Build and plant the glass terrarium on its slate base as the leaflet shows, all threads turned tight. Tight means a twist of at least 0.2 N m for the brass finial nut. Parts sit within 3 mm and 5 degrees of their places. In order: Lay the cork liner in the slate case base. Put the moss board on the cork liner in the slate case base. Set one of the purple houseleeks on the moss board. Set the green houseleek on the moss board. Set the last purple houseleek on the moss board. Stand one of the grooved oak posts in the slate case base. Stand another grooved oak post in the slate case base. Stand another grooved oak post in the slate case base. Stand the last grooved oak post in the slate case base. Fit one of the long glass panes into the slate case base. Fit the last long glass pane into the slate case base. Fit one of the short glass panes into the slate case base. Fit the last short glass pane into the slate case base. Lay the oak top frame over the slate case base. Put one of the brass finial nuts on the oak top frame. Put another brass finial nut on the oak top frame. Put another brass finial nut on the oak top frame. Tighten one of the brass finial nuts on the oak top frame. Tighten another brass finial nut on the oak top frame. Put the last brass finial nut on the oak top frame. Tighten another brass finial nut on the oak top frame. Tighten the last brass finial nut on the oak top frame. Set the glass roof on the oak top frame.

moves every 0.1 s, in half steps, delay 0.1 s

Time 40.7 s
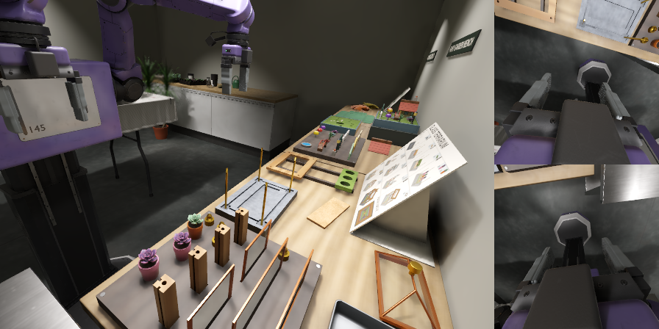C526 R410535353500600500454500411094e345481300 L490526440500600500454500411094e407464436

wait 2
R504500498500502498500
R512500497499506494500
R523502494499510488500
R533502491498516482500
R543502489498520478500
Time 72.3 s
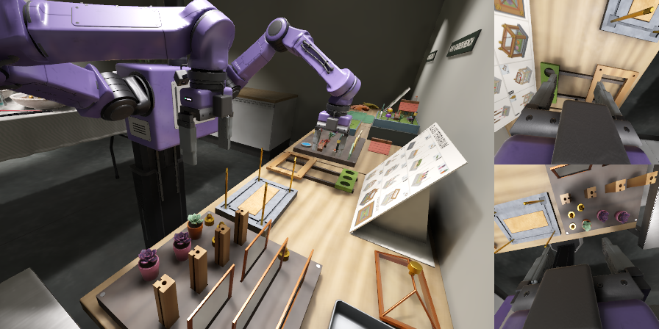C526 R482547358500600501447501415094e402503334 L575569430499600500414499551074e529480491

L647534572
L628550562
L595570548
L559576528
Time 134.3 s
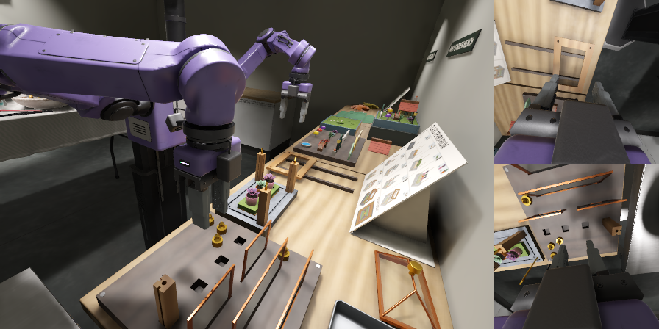C526 R487562323501600501449501414038e404506332 L544550460500600500414500552067e521482539

R425570389
R448590422
R469594454
R486578480
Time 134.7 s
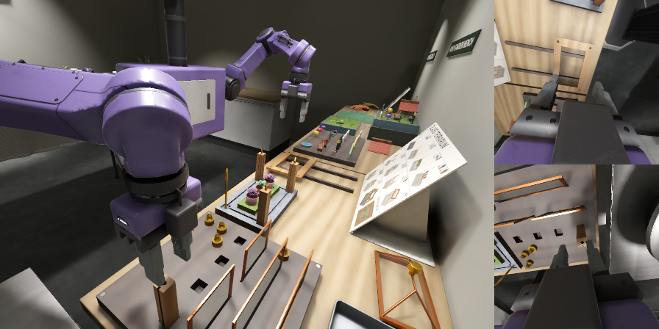C526 R476573307500600501448501414038e396514332 L544550459500600500414500552067e521481539

R495556493
R498532500
R500518500
R500508500
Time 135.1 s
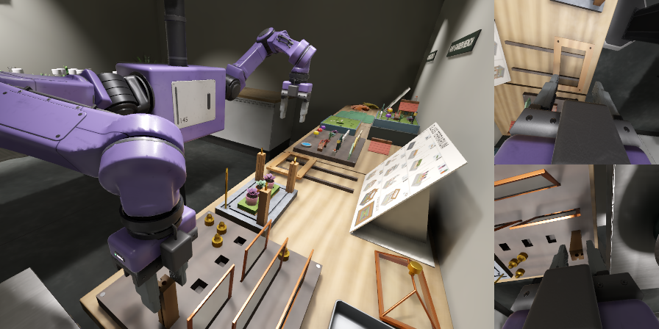C526 R475581306500600500448500414038e395517331 L544550459500600500414500552067e521481539

hold
hold
hold
R500500502500500500462
hold
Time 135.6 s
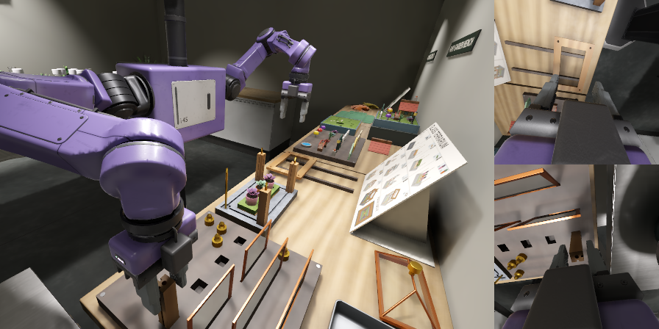C526 R475582305500600500448500414038e396517331 L544550459500600500414500552067e521481539

hold
R500500500
R500484500
R500454500
R501422506500478500500
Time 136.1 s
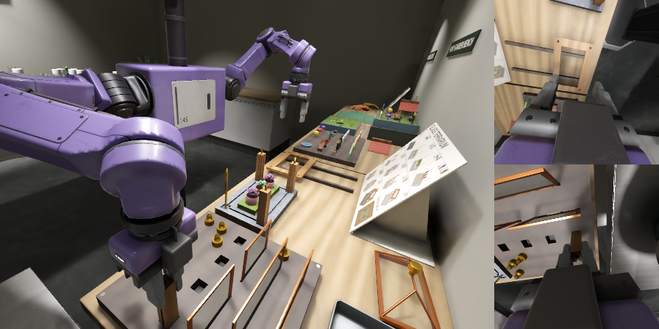C526 R475581306500600500448500414021e395517331 L544550459500600500414500552067e521481539

R502402520500438500500
R507396547498396500500e496488504
R513400582498368500500
R520410613500356500500
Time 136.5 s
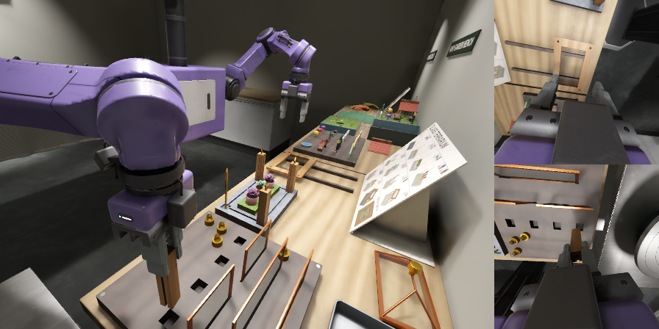C526 R476567309501600500480500402021e395515332 L544550459500600500414500552067e521481539

R525422638500354502500
R528430652500352502500
R529436660500354502500e532466501
R529436662500354500500e542464502
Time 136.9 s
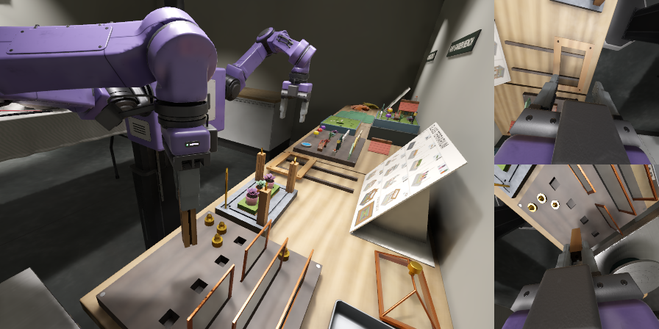C526 R480554330500600499556499417021e396511332 L544550459500600500414500552067e521481539

R529438662502354500500e554460504
R529438660502354500500e563454509
R529438662502352500500e575450512
R529442660500352500500e583454515
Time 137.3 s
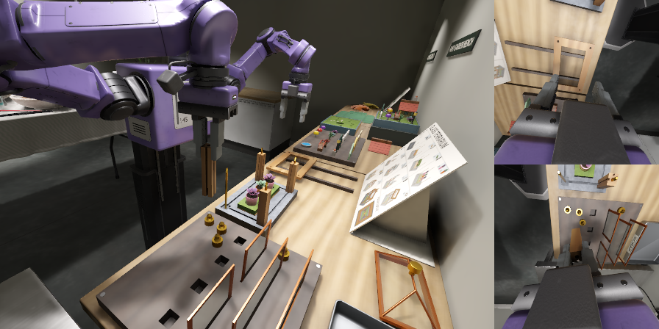C526 R484544355500600499598500481021e403505333 L544550459500600500414500552067e521481539

R528448656500352500500e591458518
R524474635502358500500e587480513
R517508600502370500500e574508504
R511534564502396500500
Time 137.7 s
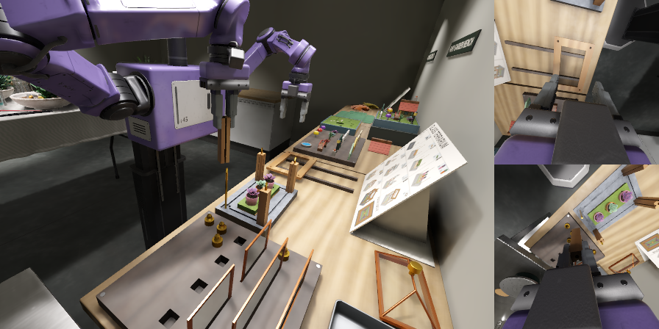C526 R489537378500600499582500557021e416498336 L544550460500600500414500552067e521481539

R507544533502428500500
R503536512502458500500
R500524504
R500514502
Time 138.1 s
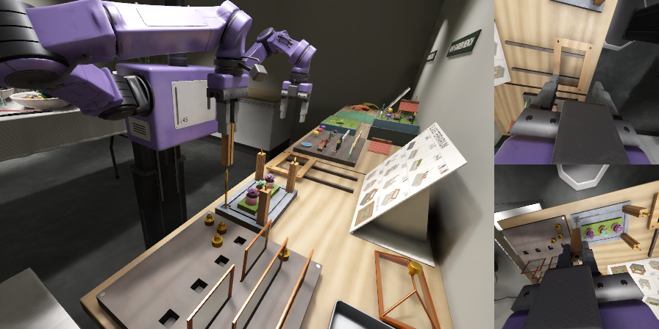C526 R490543384500600500553500585021e423502335 L544550459500600500414500552067e521481539

hold
hold
hold
hold
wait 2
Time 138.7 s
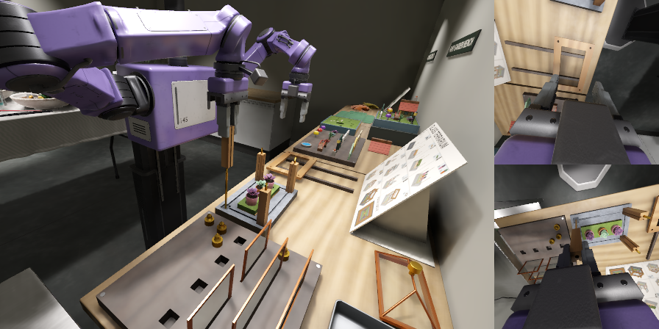C526 R490544384500600500552500586021e424503334 L544550460500600500414500552067e521481539

hold
R500502500
R498506498
R498512498
R498516500
R500520500
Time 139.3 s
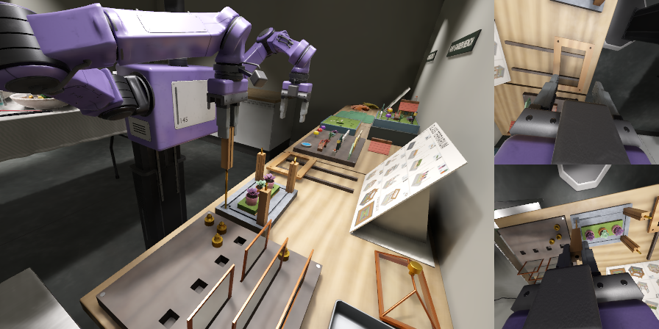C526 R490545384500600500552500586021e423503334 L544550460500600500414500552067e521481539

R500520500
R500520500
R500518500
R500512500
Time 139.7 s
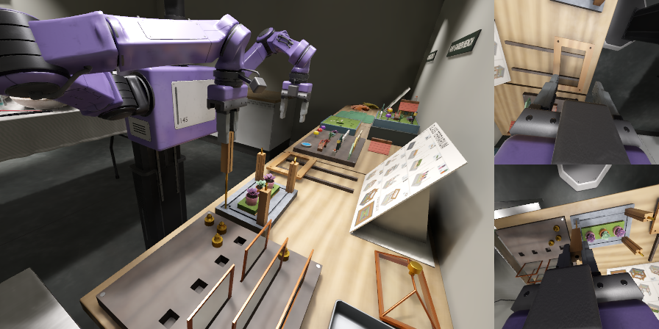C526 R490548384500600500552500586021e423505333 L544550460500600500414500552067e521481539

hold
hold
hold
R500520500
R500544500
